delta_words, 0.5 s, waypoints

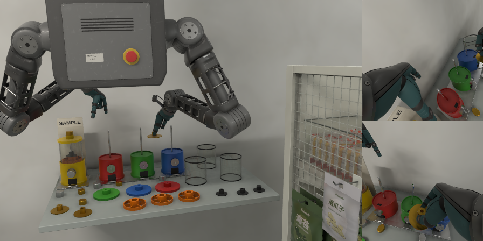R -136 331 1474, -41 91 -4, -10 0 100, 7, tips 15 31 124, 15 62 125, 6 45 63, -10 43 56. L -393 240 1510, 0 100 0, -29 0 -96, 72, tips 15 12 123, 15 -105 124, 6 -44 74, -10 -40 67. Base. Camera 572, -1 19 98, 100 3 0

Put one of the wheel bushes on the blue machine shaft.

R right 63 up 40 away 106 cw 20 close 7t502519493i503482493m500500500r500499501 L right 0 close 1t500500500i500500501m500500501r500500500 B500500500
